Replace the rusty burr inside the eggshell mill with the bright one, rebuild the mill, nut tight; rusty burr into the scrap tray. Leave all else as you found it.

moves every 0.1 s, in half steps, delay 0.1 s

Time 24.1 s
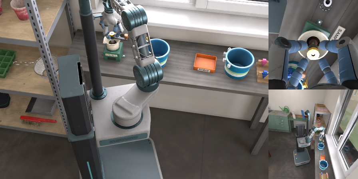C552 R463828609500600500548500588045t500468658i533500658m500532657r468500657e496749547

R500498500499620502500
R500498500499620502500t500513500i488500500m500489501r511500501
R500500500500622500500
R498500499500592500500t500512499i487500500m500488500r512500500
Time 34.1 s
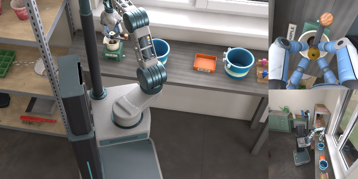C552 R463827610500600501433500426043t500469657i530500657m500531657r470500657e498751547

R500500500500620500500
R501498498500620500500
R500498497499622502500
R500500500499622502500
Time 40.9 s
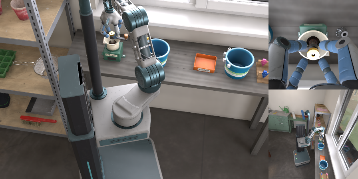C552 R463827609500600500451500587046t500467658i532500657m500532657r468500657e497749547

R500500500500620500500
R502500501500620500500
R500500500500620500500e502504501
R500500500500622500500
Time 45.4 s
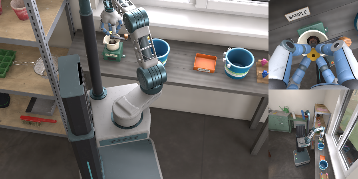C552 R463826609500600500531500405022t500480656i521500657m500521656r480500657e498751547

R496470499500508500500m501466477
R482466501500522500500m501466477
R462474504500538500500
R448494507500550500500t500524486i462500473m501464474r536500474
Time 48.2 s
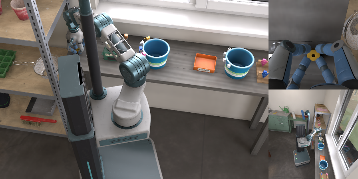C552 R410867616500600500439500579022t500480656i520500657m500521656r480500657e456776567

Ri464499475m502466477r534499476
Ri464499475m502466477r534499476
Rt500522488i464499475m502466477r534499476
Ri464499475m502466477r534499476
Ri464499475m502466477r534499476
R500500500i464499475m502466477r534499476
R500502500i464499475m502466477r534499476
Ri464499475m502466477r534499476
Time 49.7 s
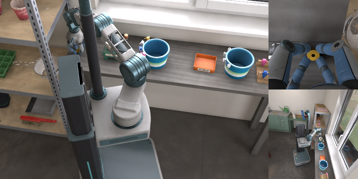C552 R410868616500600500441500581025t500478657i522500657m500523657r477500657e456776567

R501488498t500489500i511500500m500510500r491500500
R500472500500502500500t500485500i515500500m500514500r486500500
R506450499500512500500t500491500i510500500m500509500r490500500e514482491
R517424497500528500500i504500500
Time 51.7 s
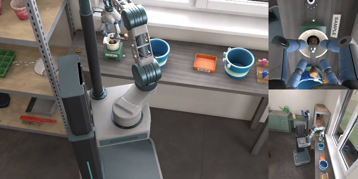C552 R463827609500600500581500559052t500464657i536500657m500536657r464500657e496747546

R500528500t500511500i488500500m500490500r511500500
R500514500
R500504500t500512500i488500500m500489501r512500500
Rt500511500i488500500m500489500r512500500
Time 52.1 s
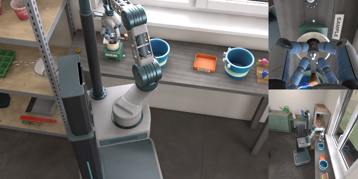C552 R463832609500600500581500559034t500474657i526500658m500528657r473500657e496748547

Rt500505500i495500500m500490500r507500500
Rt500501500m500499500r501500500
Rt500513493i479500489m500481490r520500489
R500494500t500526484i462500473m500464475r538500474
R501480498t500534476i452500459m500454461r548500460
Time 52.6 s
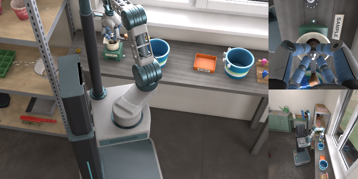C552 R463832609500600500581500559023t500479658i520500658m500521658r479500658e496748547

R501466498m500455462
R501458498t500532478i454500460r546500461
R497456498
R488456493t500531479
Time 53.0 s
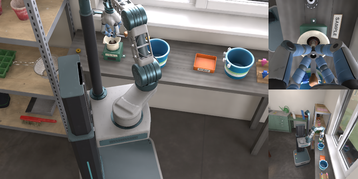C552 R463826609500600500581500559020t500481656i519500657m500520657r480500657e496747546

R466468482
R435488467
R411512452
R399530446
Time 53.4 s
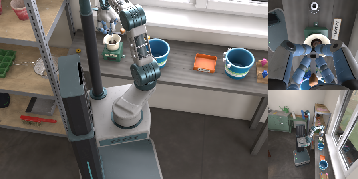C552 R456820606499600500581501559020t500481656i519500657m500520657r480500657e494746544

R400548447
R408564450e454516506
R420582457
R434596464
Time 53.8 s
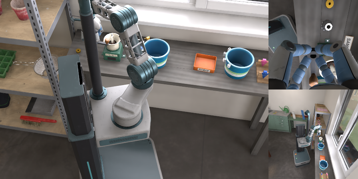C552 R435830594500600500581500559020t500481656i519500657m500520657r480500657e484747544

R450606473
R466610482
R484602491
R492586497
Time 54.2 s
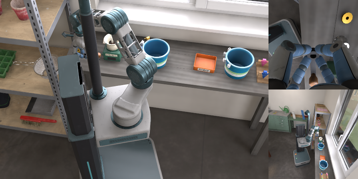C552 R424852588500600500581500559020t500481656i519500657m500520657r480500657e473753548

R498564499
R500542500
R503526500
R502514501
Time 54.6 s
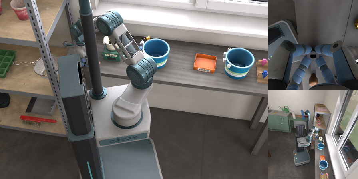C552 R423866588500600500581500559020t500481656i519500657m500520657r480500657e468759551

hold
hold
hold
R500502500500504500500t500517491i473500484m500474485r527500484
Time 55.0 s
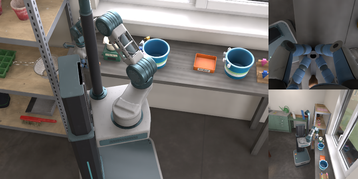C552 R423868588500600500581500559019t500481656i519500657m500520656r480500657e468759552

R500502500500506500500t500500501i499500500m500500499r499500500
R501500498t500498500i502500500m500502500r498500500
R503496500500502503500t500496500i504500500m500504500r497500500
R502482501t500490499i512500499m500510500r491500499
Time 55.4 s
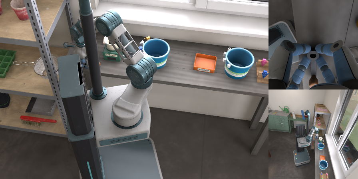C552 R423868588501600500582500557025t500478657i521500658m500523657r477500658e467759551

R500460500t500485500i515500500m500515500r486500500
R502428501t500490500i511500500m500510500r489500500
R506400502r495500500
R517382507t500487500i514500500m500513500r487500500
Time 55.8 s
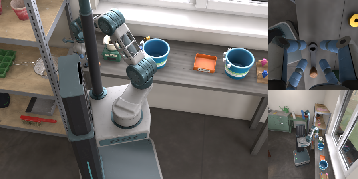C552 R423857588499600500583500556051t500465657i535500657m500535657r465500657e471756549

R530376517t500476500i525500500m500524500r476500500
R552382528498498499500t500471500i530500500m500529500r470500500
R572394537t500480500m500521500
R589410548500498497500
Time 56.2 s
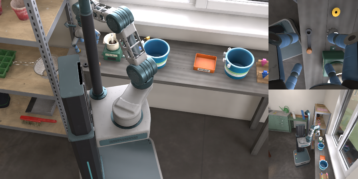C552 R431832592499600500582501557103t500438657i560500658m500560657r440500658e481748544

R600426553r496500500
R606444555498498499500
R604464554
R584502544
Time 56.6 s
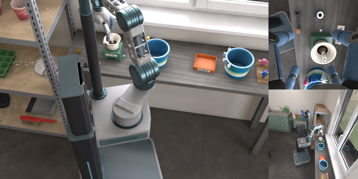C552 R452817603499600500581501558115t500433657i567500658m500567657r433500658e491745543

R561540532501500498500
R531574518
R512592507
R500592500
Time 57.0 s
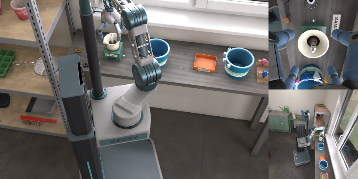C552 R463828609500600500581500559115t500433657i567500658m500567657r433500658e496747546

R500582500t500506500i494500500m500494500r505500500
R500560500t500512500i488500500m500488500r511500500
R498538499t500512500i488500500m500488500r511500500
R500524497t500505500i490500500m500495500r511500500e502512504
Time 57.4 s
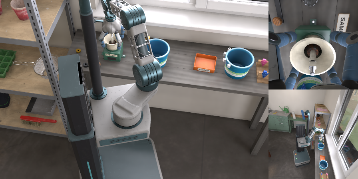C552 R463843610500600500581500559099t500441657i560500658m500559657r439500658e494750550

R500516500t500509500i491500500m500491500r509500500
R500510500t500512500i488500500m500488500r512500500
Rt500512500i488500500m500488500r512500500
Rt500512500i488500500m500488500r512500500
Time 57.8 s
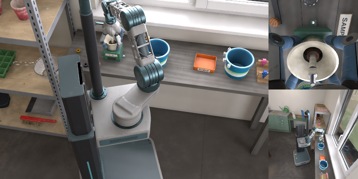C552 R463846609500600500581500559075t500454657i547500658m500548658r452500658e494752551

Rt500512500i487500500m500488500r513500500
Rt500507500i493500500m500488500r511500500
Rt500508497i486500495m500486496r515500495
Rt500521490i466500483m500466484r534500483
Rt500533482i450500469m500451469r550500468
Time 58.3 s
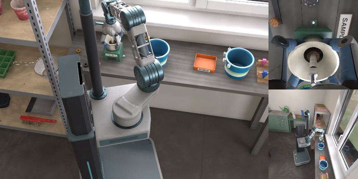C552 R463846609500600500581500559058t500462658i539500658m500539658r461500659e495752551

Rt500533483i451500469m500451469r550500468
Rt500531484
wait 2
R501482498
R501464498
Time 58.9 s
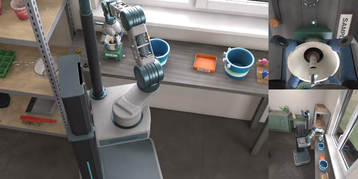C552 R463846609500600500581500559054t500465656i536500657m500537657r463500657e494752551

R500440500
R500422500
R500410500
R502410501
